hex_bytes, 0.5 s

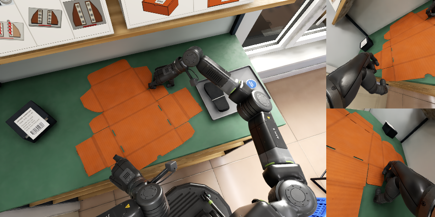R 11 801 444, -13 99 -3, -96 -13 -23, 31, tips 15 15 107, 16 78 108, 6 43 74, -10 40 66, -22 39 60. L -100 709 69, -11 99 9, 75 14 -64, 29, tips 16 -16 107, 16 -78 108, 6 -44 74, -10 -40 66, -21 -39 59. Base. Camera 1652, 3 92 39, 100 -3 0

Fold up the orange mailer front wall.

89591B823800800800B0B80280D7FB800800800800800800800800800800800800800800800800800800B2C800800800800800800800800800800800800800800800800800800
